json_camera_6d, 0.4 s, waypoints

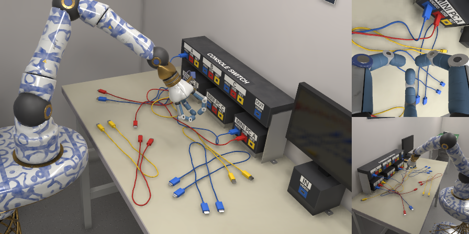R 73 -3 1503, 53 77 37, 31 23 -92, 18, tips 0 -17 133, 15 9 132, -15 8 132. Base. Camera 909, 7 -84 -53
{"arm": {"position": [0.073, -0.003, 1.503], "rotation": [0.790, -0.602, 0.118, 0.311, 0.228, -0.922], "gripper": 0.018, "thumb": [0.000, -0.017, 0.133], "index": [0.015, 0.009, 0.132], "middle": [-0.015, 0.008, 0.132]}, "base": [0.000, 0.000, 0.000]}

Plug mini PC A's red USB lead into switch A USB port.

{"arm": {"position": [-0.007, -0.058, 1.531], "rotation": [0.913, -0.336, -0.230, -0.140, 0.273, -0.952], "gripper": 0.019, "thumb": [0.000, -0.017, 0.132], "index": [0.015, 0.009, 0.132], "middle": [-0.015, 0.008, 0.132]}, "base": [0.000, 0.000, 0.001]}
